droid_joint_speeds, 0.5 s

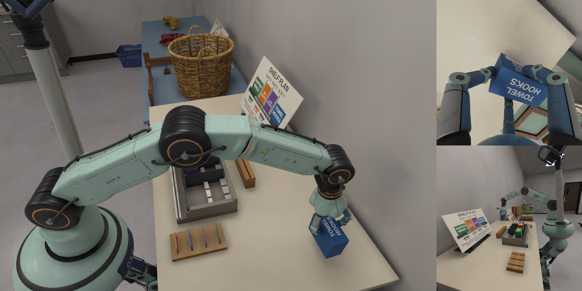R joints 1 48 58 1 57 77, 679 -5 126, 16 2 -99, 19 -98 2, 52, tips 0 -33 146, 30 17 146, -31 16 146. Torso joints 278. Base. Camera 362 -422 821, 2 75 -66, 100 -5 -3

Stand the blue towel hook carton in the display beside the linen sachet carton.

[-0.06, -0.53, 0.85, 0.23, -0.21, -1.58, 0.74, 0.000, 0.000, 0.000, -0.003, 0.001, -0.003, 0.001, 0.003, 0.000, 0.000, 0.000, 0.000, 0.000]
